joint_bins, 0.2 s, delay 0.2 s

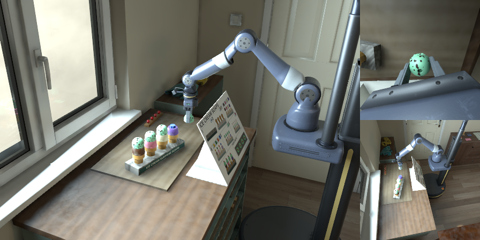R joints -5 61 64 0 55 -10, 624 45 96, 0 0 -100, 26 -97 0, 51. Torso joints 575. Base. Camera 26 1608 900, 34 -83 -44, -92 -39 2

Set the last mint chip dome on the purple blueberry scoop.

115 125 118 128 141 141 108 128 128 128 128
